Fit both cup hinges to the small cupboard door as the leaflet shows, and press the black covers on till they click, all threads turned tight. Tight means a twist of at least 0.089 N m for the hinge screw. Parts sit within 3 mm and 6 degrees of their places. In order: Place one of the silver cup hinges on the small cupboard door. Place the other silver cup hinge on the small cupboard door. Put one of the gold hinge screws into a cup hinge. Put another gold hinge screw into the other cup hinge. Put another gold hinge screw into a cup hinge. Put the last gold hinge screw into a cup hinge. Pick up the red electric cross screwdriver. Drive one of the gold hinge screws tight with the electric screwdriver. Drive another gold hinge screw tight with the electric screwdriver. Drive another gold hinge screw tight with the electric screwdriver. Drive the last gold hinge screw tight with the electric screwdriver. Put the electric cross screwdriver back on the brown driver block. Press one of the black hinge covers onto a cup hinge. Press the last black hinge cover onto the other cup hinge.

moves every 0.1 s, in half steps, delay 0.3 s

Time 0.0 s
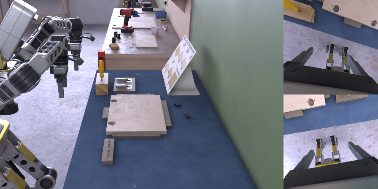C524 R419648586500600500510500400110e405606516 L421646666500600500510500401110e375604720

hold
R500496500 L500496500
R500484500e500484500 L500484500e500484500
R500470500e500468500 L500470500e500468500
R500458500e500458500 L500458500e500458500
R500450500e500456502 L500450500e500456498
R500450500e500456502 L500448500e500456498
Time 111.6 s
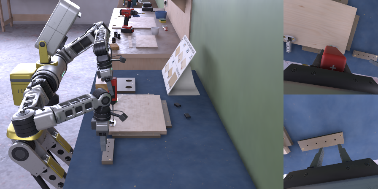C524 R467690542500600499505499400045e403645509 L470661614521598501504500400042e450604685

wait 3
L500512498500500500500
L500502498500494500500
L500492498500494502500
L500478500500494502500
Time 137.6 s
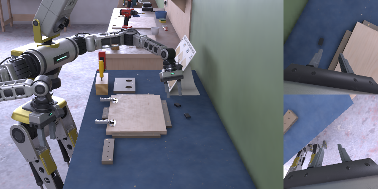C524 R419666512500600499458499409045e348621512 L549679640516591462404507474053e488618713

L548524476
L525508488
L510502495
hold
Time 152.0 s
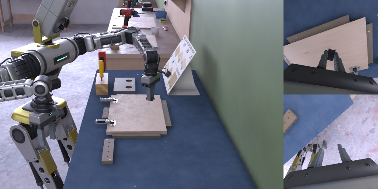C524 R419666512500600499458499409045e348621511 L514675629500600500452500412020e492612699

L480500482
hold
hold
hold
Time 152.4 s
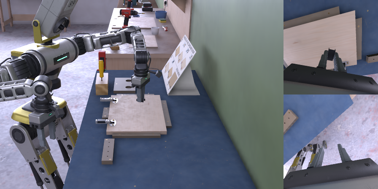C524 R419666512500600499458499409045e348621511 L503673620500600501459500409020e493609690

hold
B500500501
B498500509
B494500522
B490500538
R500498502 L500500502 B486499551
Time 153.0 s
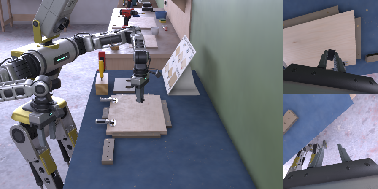C524 R420666512500600499458499409045e348621511 L503673620499600500459500409020e493609690

R502500502 L500500502 B483499561
B482499568
B481499571
L500500502 B482499569
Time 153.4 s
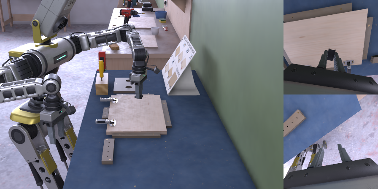C524 R431666519500600499470499405045e363621509 L500673637499600500471500404020e478609708

R500500500 B483499563
B486499554
L500500498 B489499542
R500500498 B493500528
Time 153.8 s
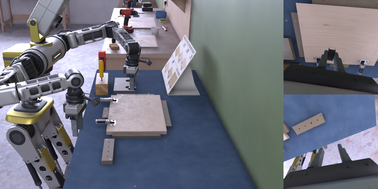C524 R445666532500600499488499401045e378621509 L491673660499600500489500401020e460609725

L502500496 B497500512
R498500498
hold
hold
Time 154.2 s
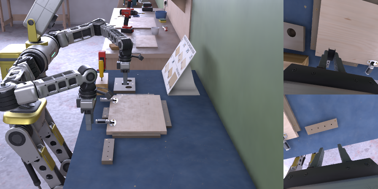C524 R454666543500600499502499400045e390621511 L482673676500600500502500400020e443609735

hold
hold
hold
L484508505
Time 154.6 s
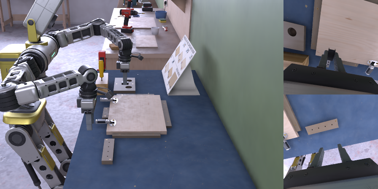C524 R454666542500600499502499400045e390621511 L482673676499600500502500400020e443609735

L467520511
L445534519
L430542524
L422546525
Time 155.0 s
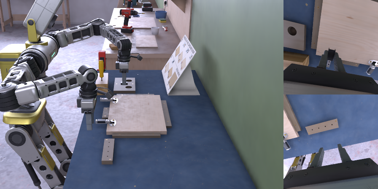C524 R454666542500600499502499400045e390621511 L480674677500600500503500400020e442609736

L424544525
L439536519e475512530
L459524514e483504518
L479512508
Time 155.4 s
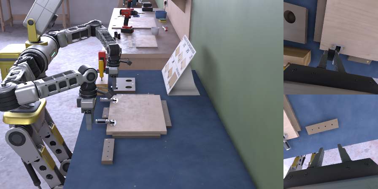C524 R454666543500600500502500400045e390621511 L465683682500600500503500400020e436613745

hold
hold
hold
hold
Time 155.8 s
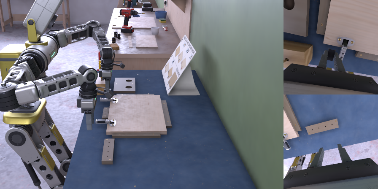C524 R454666543500600499502499400045e390621511 L457688684499600500503500400020e432615749

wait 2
L496504480
L490508461
L487510449500498500500
L489510449
L493512464
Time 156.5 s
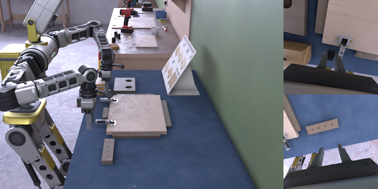C524 R454666543500600499502499400045e390621511 L456689680499600500503500400020e435615746

L496516482
L497520494
L500520498
L500520500
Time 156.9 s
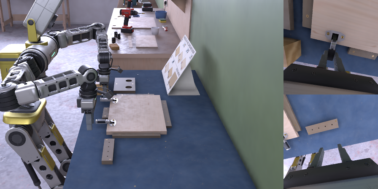C524 R454666542500600499502499400045e390621511 L455691673499600500504500400020e440617741

L500518500
L500518500
L498518500500498500500
L498514500e502500498
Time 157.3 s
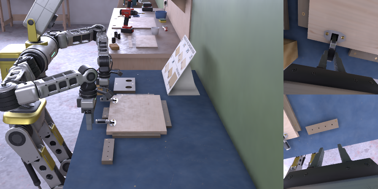C524 R454666543500600499502499400045e390621511 L455695672499600500504500400020e441619740

L498506500
L498500500
L498494500500500500500
hold
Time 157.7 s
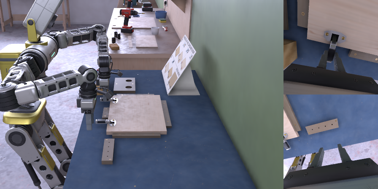C524 R454666543500600499502499400045e390621511 L455696672500600500504500400020e441619740

hold
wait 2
L498496500500500500516
L498498500
hold
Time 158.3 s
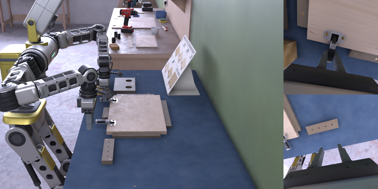C524 R454666543500600499502499400045e390622511 L455696672500600500504500400020e441619740

L502498500
L502482500
L500464500
L500450498
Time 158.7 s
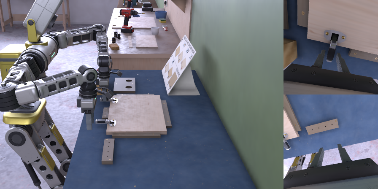C524 R454666543500600499502499400045e390622511 L454695672500600500504500400036e441619740

L502442496500500500516
L505432491
L509420487500500500520e499454488
L510412481
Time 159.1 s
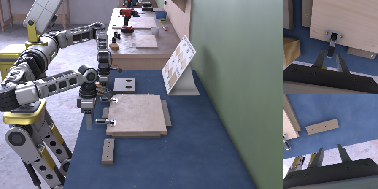C524 R454666543500600499502499400045e390622511 L455688672500600500504500400036e440615740

L512416477
L516444473
L517474470
L512492481
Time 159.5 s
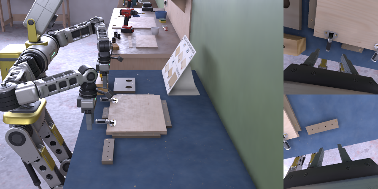C524 R454666543500600499502499400045e390621511 L456671669500600500504500400070e439606739

hold
L500500498500500500500
hold
hold
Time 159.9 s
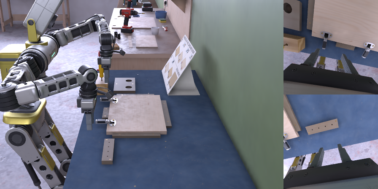C524 R454666542500600499502499400045e390621511 L459663664500600500504500400070e442603734

hold
hold
hold
hold
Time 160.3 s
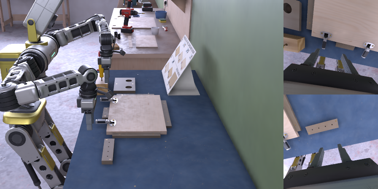C524 R454666543500600499502499400045e390621511 L459663664500600500504500400070e442603733

hold
hold
hold
hold
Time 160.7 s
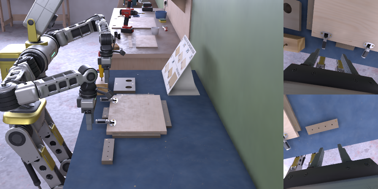C524 R454666543500600499502499400045e390621511 L459663664500600500504500400070e442603733

hold
hold
hold
hold
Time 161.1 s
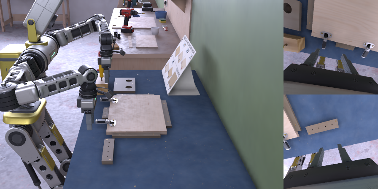C524 R454666543500600499502499400045e390621511 L459663664500600500504500400070e442603733

done
